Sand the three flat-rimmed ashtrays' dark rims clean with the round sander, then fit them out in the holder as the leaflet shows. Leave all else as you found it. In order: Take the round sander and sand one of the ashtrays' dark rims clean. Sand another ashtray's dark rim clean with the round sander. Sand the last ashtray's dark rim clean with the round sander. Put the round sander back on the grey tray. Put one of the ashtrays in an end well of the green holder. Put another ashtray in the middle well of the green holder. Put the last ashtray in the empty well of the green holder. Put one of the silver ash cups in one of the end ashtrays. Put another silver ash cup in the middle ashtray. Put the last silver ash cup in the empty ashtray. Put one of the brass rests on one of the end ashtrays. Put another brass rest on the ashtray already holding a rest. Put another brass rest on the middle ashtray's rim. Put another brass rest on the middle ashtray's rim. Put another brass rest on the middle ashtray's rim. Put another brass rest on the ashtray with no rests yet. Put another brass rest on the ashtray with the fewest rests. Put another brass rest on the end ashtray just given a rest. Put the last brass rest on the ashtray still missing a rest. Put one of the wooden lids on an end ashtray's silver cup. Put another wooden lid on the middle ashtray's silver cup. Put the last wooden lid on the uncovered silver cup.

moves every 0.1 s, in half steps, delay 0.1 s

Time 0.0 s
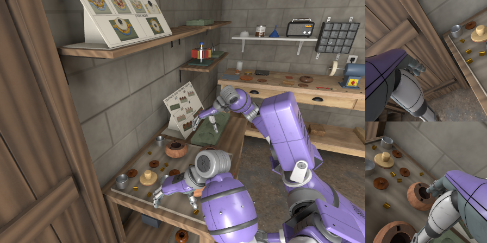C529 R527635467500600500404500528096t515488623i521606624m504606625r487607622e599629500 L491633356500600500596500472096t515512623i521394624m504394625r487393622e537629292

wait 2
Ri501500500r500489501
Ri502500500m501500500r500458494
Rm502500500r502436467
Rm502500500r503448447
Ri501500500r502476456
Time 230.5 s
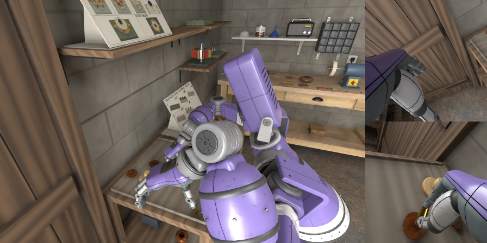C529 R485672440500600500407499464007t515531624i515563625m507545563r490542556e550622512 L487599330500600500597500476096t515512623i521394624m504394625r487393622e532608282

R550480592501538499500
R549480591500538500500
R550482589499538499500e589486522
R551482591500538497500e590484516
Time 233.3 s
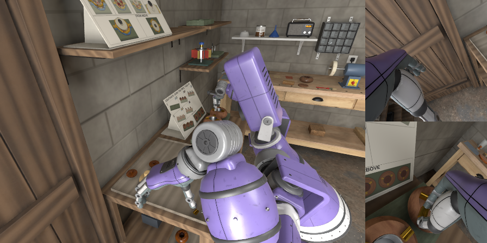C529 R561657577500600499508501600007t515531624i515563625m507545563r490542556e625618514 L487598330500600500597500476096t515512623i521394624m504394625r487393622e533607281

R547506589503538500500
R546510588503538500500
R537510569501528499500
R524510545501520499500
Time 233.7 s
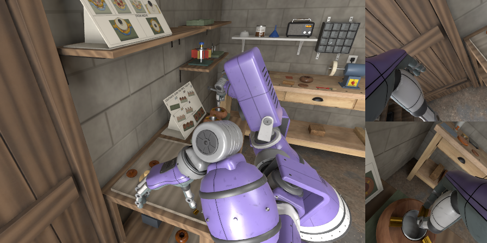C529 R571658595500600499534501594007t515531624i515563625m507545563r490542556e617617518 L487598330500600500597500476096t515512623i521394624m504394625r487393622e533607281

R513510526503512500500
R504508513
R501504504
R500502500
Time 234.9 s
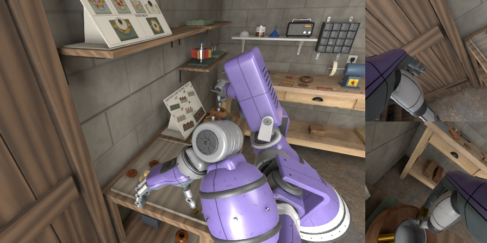C529 R574662600500600501541499591007t515531624i515563625m507545563r490542556e614617519 L487598330500600500597500476096t515512623i521394624m504394625r487393622e533607281

R500506500
R500504500
hold
hold
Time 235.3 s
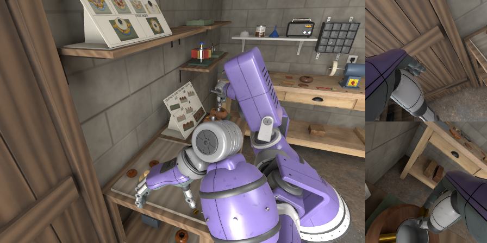C529 R574664600500600501541499591007t515531624i515563625m507545563r490542556e614617519 L487598330500600500597500476096t515512623i521394624m504394625r487393622e533607281

hold
R500502500
R500506500t500507498i501492498r500501500
Rt500502499i500497499r500501500
Rt500499500i500501500r500499500
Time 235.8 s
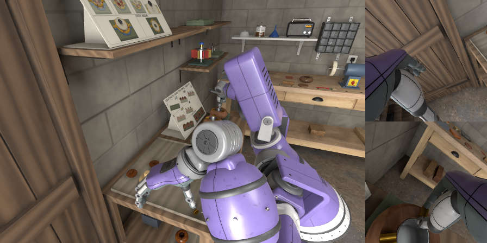C529 R574664600500600501541499591008t515531624i515563625m507545563r490543556e614618519 L487598330500600500597500476096t515512623i521394624m504394625r487393622e533607281

Rt500499500i500501500r500499500
Rt500498500i500502500
Rt500497500i500502500
Rt500496500i500504500
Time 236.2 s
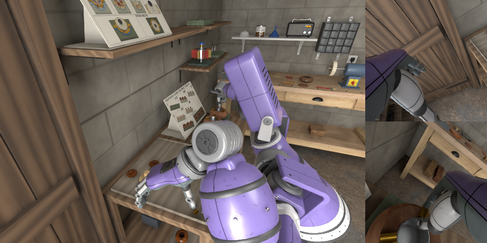C529 R574664600500600501541499591010t515530624i515565625m507545563r490542556e614618519 L487598330500600500597500476096t515512623i521394624m504394625r487393622e533607281

Rt500496500i500503500
hold
Ri500501500m500499505r500499504
Ri500501500m500498507r500498506
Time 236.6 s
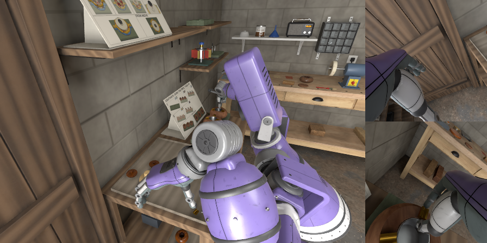C529 R574665600500600501541499591016t515526624i515568625m507545563r490542556e614618519 L487598330500600500597500476096t515512623i521394624m504394625r487393622e533607281

Rt500499500i500501500m500498508r500498508
Ri500501500m500500506
Rt500499501r500500504
hold
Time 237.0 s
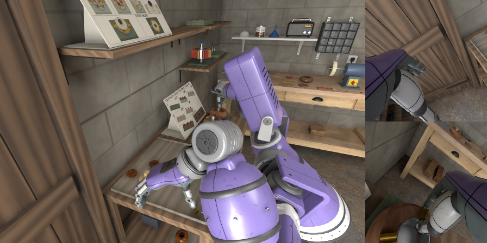C529 R574665600500600501541499591017t515525624i515569625m507542571r490540564e614618519 L487598330500600500597500476096t515512623i521394624m504394625r487393622e533607281

R500496500m500501502
R500482500
R499468499
R497470494500498500500
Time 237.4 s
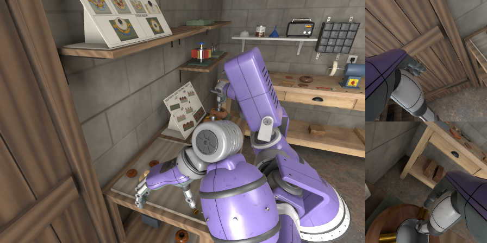C529 R574663600500600501541499591018t515524625i515570625m507544574r490540566e614617519 L487598330500600500597500476096t515512623i521394624m504394625r487393622e533607281

R494480487500492500500t501502500i500498500e511506498
R485488471500482500500t501505499
R474492453500472500500t501509498i501493499m500500498r500500498
R471494443500466500500t500501500i500501500m499500500r500500501
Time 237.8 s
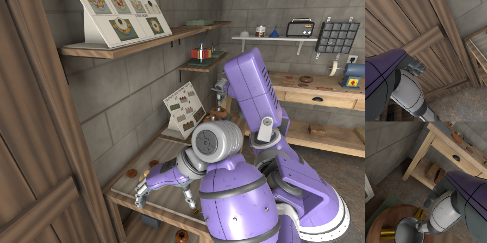C529 R572658596499600501535499594016t515526624i515569625m507544574r490540566e616618518 L487599330500600500597500476096t515512623i521394624m504394625r487393622e532607281

R470498439500462500500t500503499i500497499r500501500
R470500439499462501500t499496501i499502501r500500501
R470500439499462501500m500500501e534506484
R471500437499462501500e529506485
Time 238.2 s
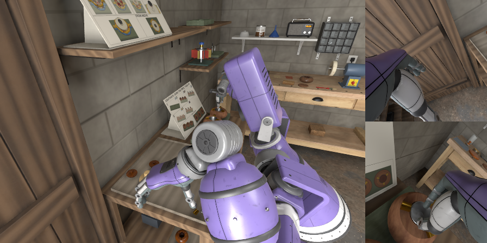C529 R566657584499600502510498599011t515530624i516566625m506544574r490541566e625618514 L487598330500600500597500476096t515512623i521394624m504394625r487393622e532607281

R471500437499462501500e531506483
R472500439497462500500e526506485
R470500439499462499500
R472500439500462500500
